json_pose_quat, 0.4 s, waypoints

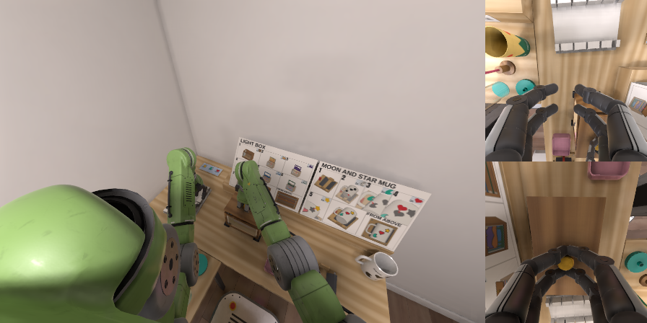R 470 194 983, 0 0 -100, -100 0 0, 0, tips 19 -3 146, 18 6 146, -18 3 146, -18 -6 145. L 370 394 1049, 0 0 -100, 100 -1 0, 24, tips 18 20 147, 18 -20 147, -18 -20 147, -18 21 147. Base. Head 26 45. Camera 106 38 1688, 63 30 -71, 43 -90 0
{"right": {"position": [0.470, 0.194, 0.983], "rotation": [0.001, 0.708, -0.707, 0.000], "gripper": 0.000, "thumb": [0.019, -0.003, 0.146], "index": [0.018, 0.006, 0.146], "middle": [-0.018, 0.003, 0.146], "ring": [-0.018, -0.006, 0.145]}, "left": {"position": [0.370, 0.394, 1.049], "rotation": [0.001, 0.710, 0.704, 0.001], "gripper": 0.024, "thumb": [0.018, 0.020, 0.147], "index": [0.018, -0.020, 0.147], "middle": [-0.018, -0.020, 0.147], "ring": [-0.018, 0.021, 0.147]}, "base": [0.000, 0.000, 0.000], "head": [0.449, 0.788]}

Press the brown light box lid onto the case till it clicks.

{"right": {"position": [0.472, 0.192, 0.975], "rotation": [0.000, 0.719, -0.695, -0.002], "thumb": [0.018, 0.029, 0.122], "index": [0.018, -0.038, 0.109], "middle": [-0.018, -0.041, 0.108], "ring": [-0.018, 0.037, 0.110]}, "left": {"rotation": [0.000, 0.710, 0.704, 0.002]}}
